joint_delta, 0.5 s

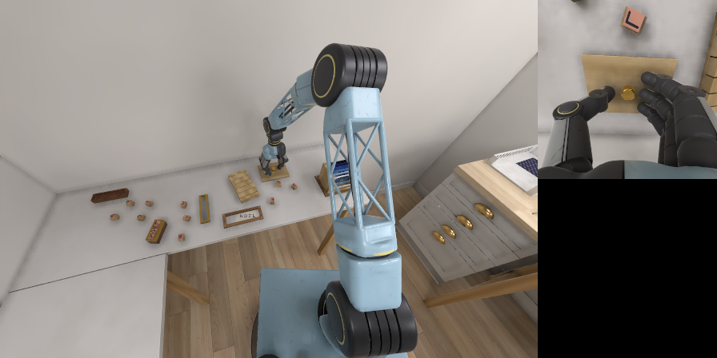R joints -7 46 14 96 -15 40 -78, 736 200 35, 0 0 -100, -28 96 0, 40, tips 0 -33 176, 30 30 178, 0 31 179, -30 30 178. Torso joints 559. Camera 16 206 825, 63 2 -78, 3 -100 0

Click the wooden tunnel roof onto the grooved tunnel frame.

R500500500500500500500464t500516500i500488500m500487500r500488500
